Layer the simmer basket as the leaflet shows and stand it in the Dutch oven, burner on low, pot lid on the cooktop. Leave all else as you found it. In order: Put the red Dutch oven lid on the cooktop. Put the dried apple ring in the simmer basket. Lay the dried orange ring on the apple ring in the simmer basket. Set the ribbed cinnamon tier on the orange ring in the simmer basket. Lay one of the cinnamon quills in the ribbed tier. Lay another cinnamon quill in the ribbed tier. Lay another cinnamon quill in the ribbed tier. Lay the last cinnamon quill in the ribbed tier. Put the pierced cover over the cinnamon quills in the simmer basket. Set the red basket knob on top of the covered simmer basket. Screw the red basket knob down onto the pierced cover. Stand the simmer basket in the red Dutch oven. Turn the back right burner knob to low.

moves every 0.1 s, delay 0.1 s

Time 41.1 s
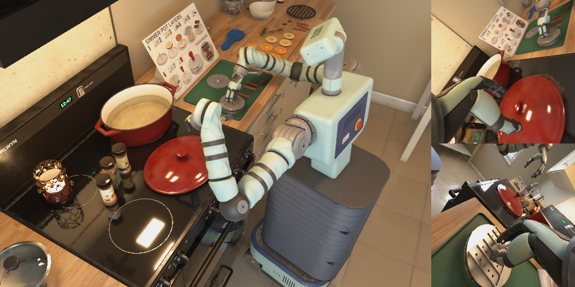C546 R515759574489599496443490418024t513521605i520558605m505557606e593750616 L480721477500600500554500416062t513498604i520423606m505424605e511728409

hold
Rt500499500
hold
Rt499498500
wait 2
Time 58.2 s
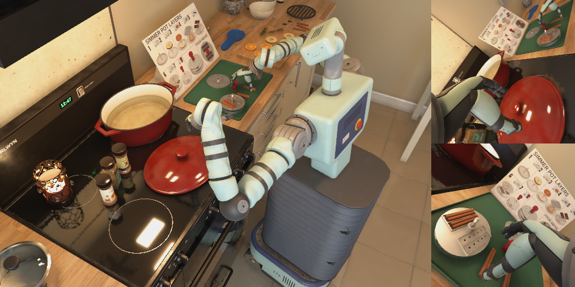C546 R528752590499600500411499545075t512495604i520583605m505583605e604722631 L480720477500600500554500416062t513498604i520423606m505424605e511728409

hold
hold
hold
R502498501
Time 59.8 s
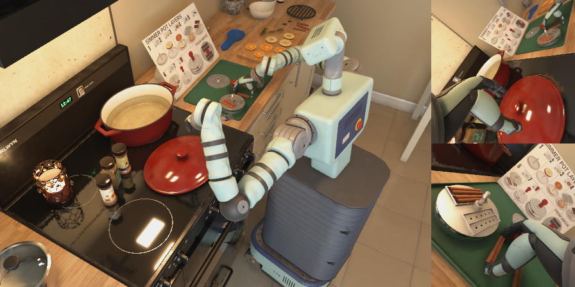C546 R529765592500600500410500543060t513503604i520576605m505576605e606732630 L480721477500600500554500416062t513498604i520423606m505424605e511728409

Rt500501500i500499500m500495500
Rt500502500i499498500m500499500
Rt500507501i499496501m500498500
R502497500t500512500i499494500m500497499
R502489500t501514500i500493500m500495499
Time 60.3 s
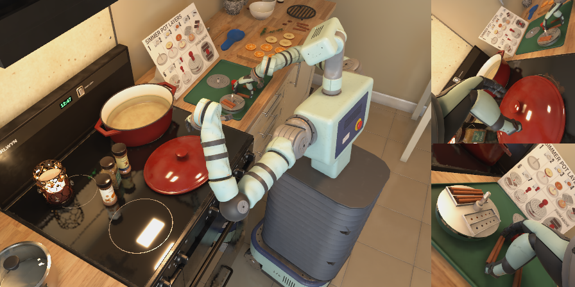C546 R529765591500600500410500543058t513504604i520575605m505574605e606732630 L480721477500600500554500416062t513498604i520423606m505424605e511728409

R501479500
R498465497500502501500i499493500m500496500
R494455491500505501500i498491500m500499500
R485463478500511500500
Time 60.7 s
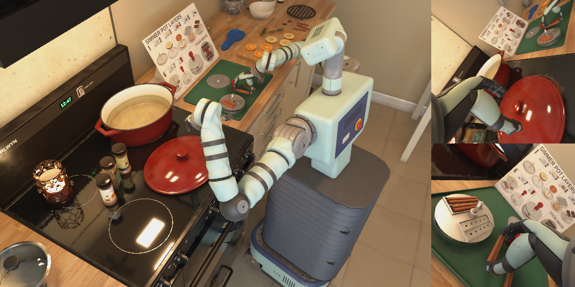C546 R528754591500600500411499545055t513506605i521576605m505571605e602721630 L480720477500600500554500416062t513498604i520423606m505424605e511728409

R477479468500517500500
R479492471500515500500
R486499480500511500500
R494500491
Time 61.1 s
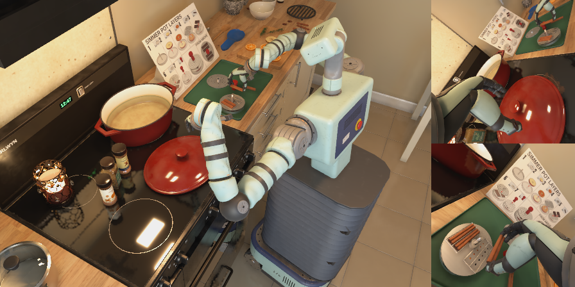C546 R519747579500600501422500563055t513506605i521576605m505571605e585709620 L480721476500600500554500416062t513498604i520423606m505424605e511728409

hold
R502499501500500501500
R502499500
hold
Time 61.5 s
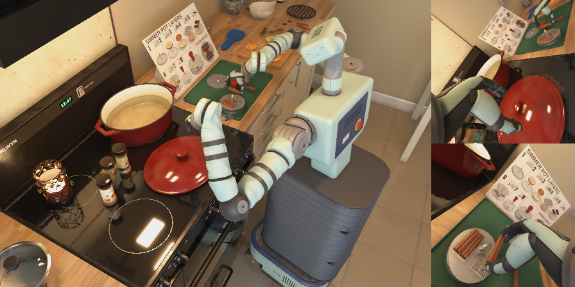C546 R518747578500600500424499565055t513506605i521576605m505571605e584709619 L480720477500600500554500416062t513498604i520423606m505424605e511728409

hold
hold
hold
R502505501500502500500
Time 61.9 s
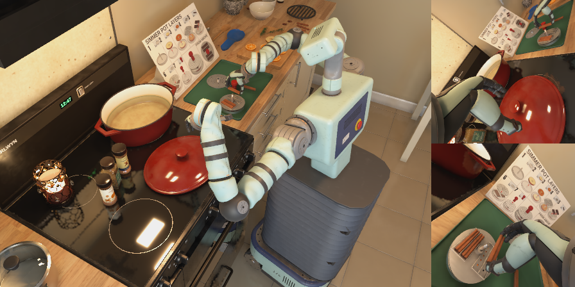C546 R518747577500600501424499565055t513506605i521576605m505571605e584709619 L480721477500600500554500416062t513498604i520423606m505424605e511728409

R503512501500504500500
R503517500500506500500
R503520500500506500500e497514499
R503517501
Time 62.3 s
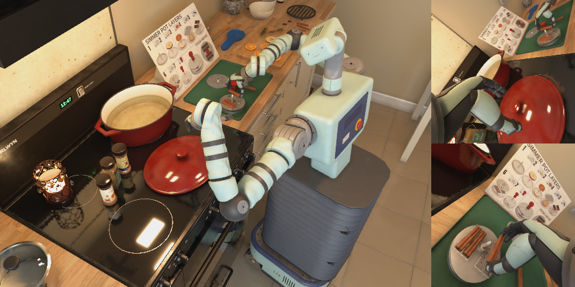C546 R518753578500600501429500570055t513506605i521576605m505571605e583712619 L480721477500600500554500416062t513498604i520423606m505424605e511728409

R502512500t501508500i499493501
R502505500t500503500i500498500
Rt500499500i500501500m500501500
Rt500498500m500502500
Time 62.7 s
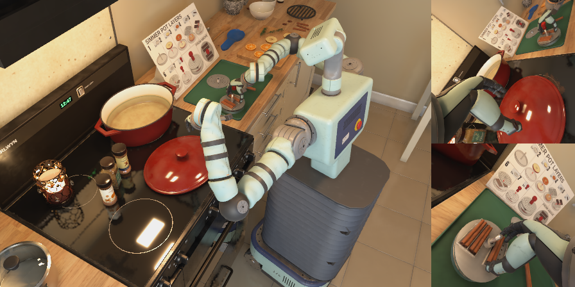C546 R519758578500600501430500571056t513506605i521577605m505571605e583715619 L480721477500600500554500416062t513498604i520423606m505424605e511728409

Rt500498500i500501500m500503500
Rt500498500i500502500m500503500
Rt500495500i500505500m500507500
Rt500495500i499504500
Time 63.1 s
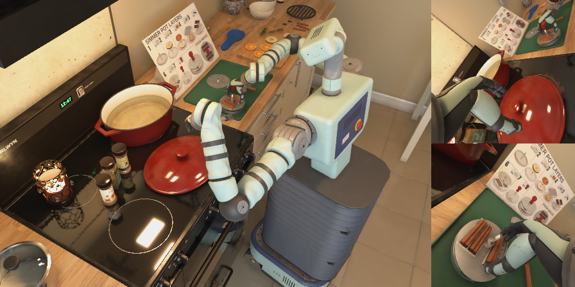C546 R519758578500600501430500571061t512503605i521579605m505574605e583715619 L480721477500600500554500416062t513498604i520423606m505424605e511728409

Rt500496500i499501500m501505501
hold
hold
hold
R502491501
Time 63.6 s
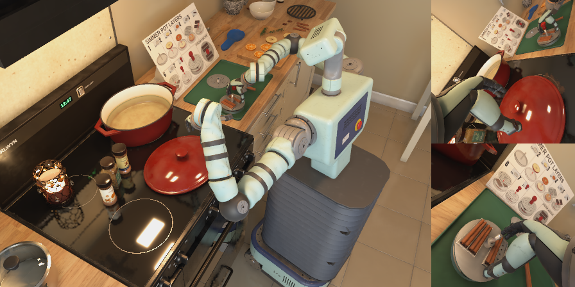C546 R519758578500600501430500571070t512498605i520581605m505581606e583715619 L480721477500600500554500416062t513498604i520423606m505424605e511728409

R504483503500499500500t500497500i500503500m500503500
R510479514500496500500
R518479526500492500500
R525487536499488500500
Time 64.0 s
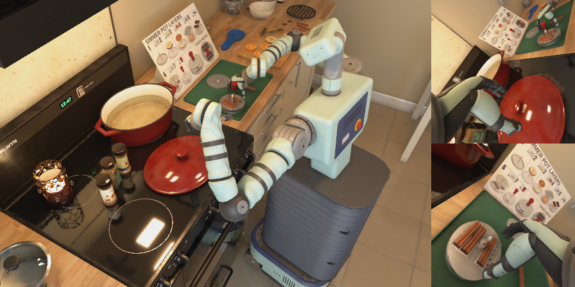C546 R521751582500600501426500568075t512496605i520584605m506583606e591712624 L480721477500600500554500416062t513498604i520423606m505424605e511728409

R528496541499487500500e550522526
R527502541500487500500
R525505537500487500500
R519505527501490500500
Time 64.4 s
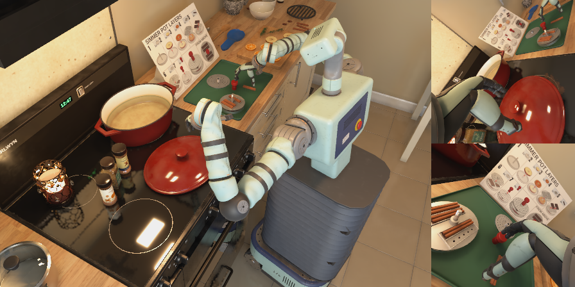C546 R532751599500600499415500552076t512495605i520584605m506583606e613721634 L480720477500600500554500416062t513498604i520423606m505424605e511728409

R512504517501494500500
R506502508
hold
hold
